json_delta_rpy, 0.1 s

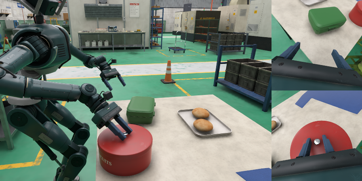R 412 -555 105, 64 -48 -60, -60 -80 0, 36. L 426 -22 105, 46 -58 -67, -78 -62 0, 104. Camera 345 -1151 488, 16 93 -34, 99 -17 0

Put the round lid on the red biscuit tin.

{"right": {"position": {"x": -0.5, "y": 0.1, "z": 1.3}, "grip": 0.37}}
